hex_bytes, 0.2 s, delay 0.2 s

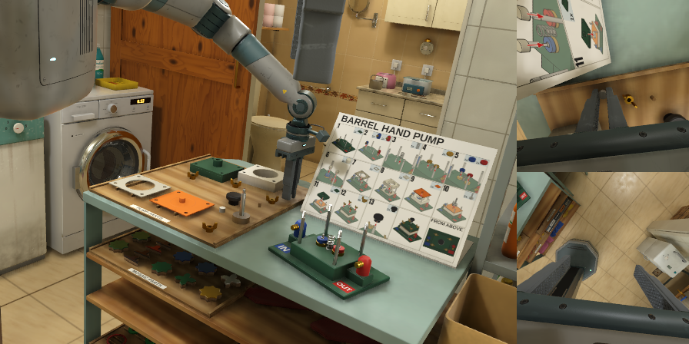R 44 33 397, 0 100 0, -5 0 -100, 128. L 145 500 1304, 0 100 0, -60 0 -80, 15. Camera 530, 4 32 95, 99 -11 0

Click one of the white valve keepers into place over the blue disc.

8008008008008008000008A48B777D804806839FF0
